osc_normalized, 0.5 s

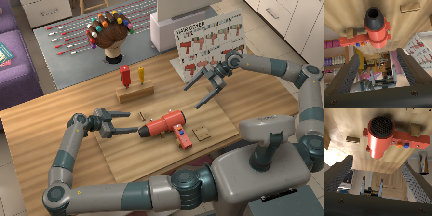R 572 30 201, -11 76 -64, -99 -14 0, 106. L 526 335 184, 13 -85 -50, 99 15 0, 80. Base. Camera -367 462 1502, 57 -17 -80, -29 -96 0

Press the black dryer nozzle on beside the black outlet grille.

done
